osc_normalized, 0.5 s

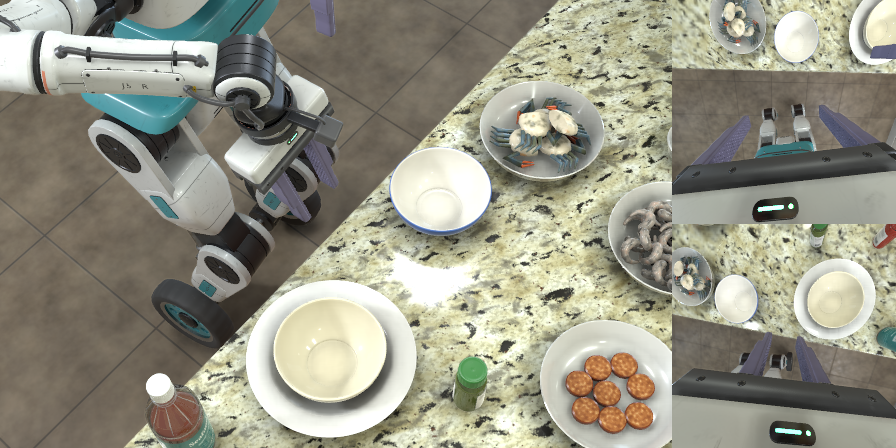R 453 -289 213, 14 16 -98, -15 -97 -18, 45. L 370 -42 309, 0 0 -100, 0 -100 0, 128. Camera 857 -807 1188, -31 43 -85, 86 51 -5

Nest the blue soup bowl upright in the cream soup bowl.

[0.247, 0.430, -0.435, 0.197, -0.164, -0.174, 0.30, 0.000, 0.000, 0.000, 0.000, 0.000, 0.000, -1.00]
